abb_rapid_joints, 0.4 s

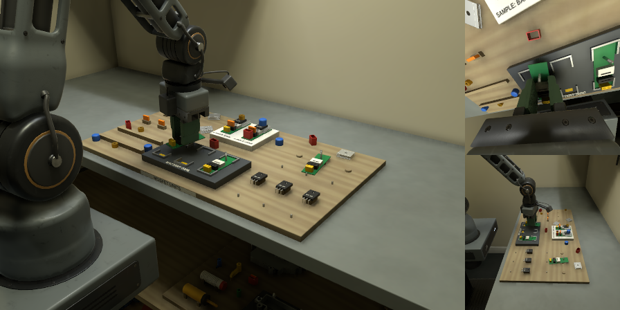R joints -5 11 126 6 40 15, 418 42 66, 4 7 -100, -24 -97 -8, 22. Torso joints 462. Base. Camera -215 -549 426, 72 54 -43, 59 -81 -2
MoveAbsJ [-4.7,11.1,126.2,5.7,40.1,14.5], vmax, fine, tool0;
g_MoveTo 21.6;
Set_torso [461.8];
Set_base [0.0,0.0,0.0];

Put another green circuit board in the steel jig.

MoveAbsJ [-8.4,10.2,128.8,7.3,37.9,5.7], vmax, fine, tool0;
g_MoveTo 0.0;
